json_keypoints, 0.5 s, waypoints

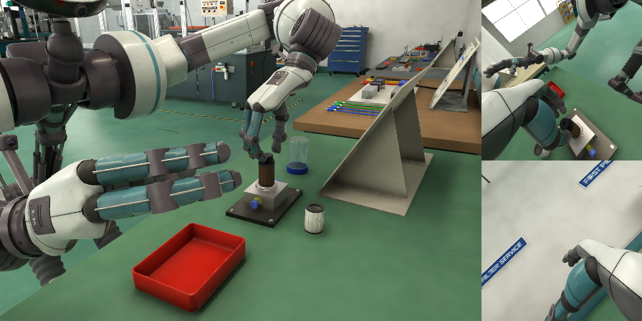R 755 -131 251, 41 91 5, 82 -40 40, 119, tips 21 -13 152, 30 130 154, 6 130 155. L 568 216 134, 0 -1 -100, 6 100 -1, 37, tips 22 -29 153, 33 -87 155, 9 -87 155. Camera 1020 -345 393, -64 68 -37, 73 68 -2
{"right": {"points": [706.0, -240.6, 245.1, 698.1, -103.9, 223.2, 812.7, -158.9, 279.3], "thumb": [21.3, -13.5, 151.9], "index": [30.0, 129.6, 153.6], "middle": [5.7, 130.2, 154.5]}, "left": {"points": [568.7, 217.7, 254.1, 569.9, 245.1, 133.7, 566.6, 187.8, 134.4], "thumb": [21.5, -28.8, 153.0], "index": [33.5, -86.7, 154.5], "middle": [8.6, -86.6, 154.5]}}

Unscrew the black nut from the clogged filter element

{"right": {"points": [706.0, -240.7, 244.9, 697.9, -103.9, 223.2, 812.6, -158.9, 279.3]}, "left": {"points": [569.2, 216.9, 244.1, 573.8, 235.6, 123.9, 562.7, 197.3, 124.2], "thumb": [21.6, -38.4, 153.0], "index": [33.5, -76.8, 154.6], "middle": [8.6, -76.4, 154.6]}}
